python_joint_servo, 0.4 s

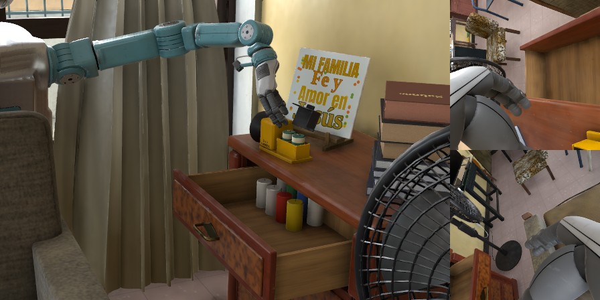R joints 117 38 -47 141 -100 91 -16, 420 -32 464, 21 91 -35, 83 -36 -42, 96, tips 15 -12 123, 21 106 124, 4 106 125. L joints -29 109 48 56 117 -59 -75, 596 647 303, 25 46 -85, -75 65 13, 61, tips 15 -9 124, 21 -85 126, 4 -85 125. Torso joints 135. Camera 1929 -276 721, -83 47 -30, 49 87 2
right.servo_j([2.035, 0.672, -0.817, 2.465, -1.753, 1.596, -0.288])
right.gripper.move(0.096)
right.move_thumb(0.015, -0.012, 0.123)
right.move_index(0.021, 0.106, 0.124)
right.move_middle(0.004, 0.106, 0.125)
left.servo_j([-0.499, 1.903, 0.831, 0.985, 2.036, -1.036, -1.317])
left.gripper.move(0.061)
left.move_thumb(0.015, -0.009, 0.124)
left.move_index(0.021, -0.085, 0.126)
left.move_middle(0.004, -0.085, 0.125)
torso.move(0.135)

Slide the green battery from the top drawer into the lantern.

right.servo_j([2.036, 0.671, -0.817, 2.465, -1.752, 1.597, -0.287])
left.servo_j([-0.482, 1.958, 0.820, 1.012, 2.011, -1.023, -1.195])
left.gripper.move(0.062)
left.move_index(0.021, -0.085, 0.125)
left.move_middle(0.004, -0.086, 0.125)
